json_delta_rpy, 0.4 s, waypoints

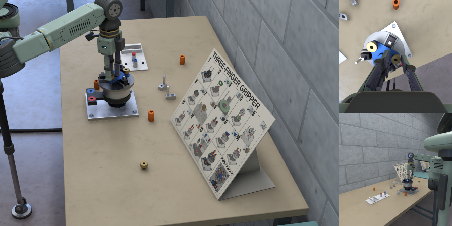R 625 -95 159, 0 0 -100, -27 -96 0, 28. Base. Camera 923 -1683 1139, -5 81 -58, 100 8 3

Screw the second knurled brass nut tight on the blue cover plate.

{"arm": {"position": {"x": 0.2, "y": 0.1, "z": -0.2}, "rotation": {"roll": 0.0, "pitch": 0.0, "yaw": 32.7}, "grip": 0.13}, "base": {"forward": 0.1, "left": 0.0, "turn_left": 0.0}}
